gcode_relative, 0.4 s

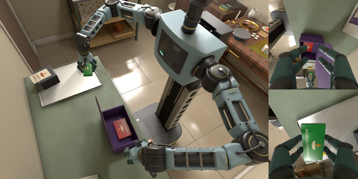R 459 -330 926, 1 0 -100, 94 -34 1, 51, tips 19 -33 131, 19 34 131, -19 34 131, -19 -33 131. L 455 280 1001, 3 -42 -91, 100 6 0, 28, tips 19 22 131, 19 -22 131, -19 -22 131, -19 22 131. Base. Camera 596 433 1723, -33 -49 -81, -87 48 7

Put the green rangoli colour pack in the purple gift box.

T1 G91 G1 X-9.8 Y24.9 Z0.7 A0.0 B0.1 C1.0 S35.7
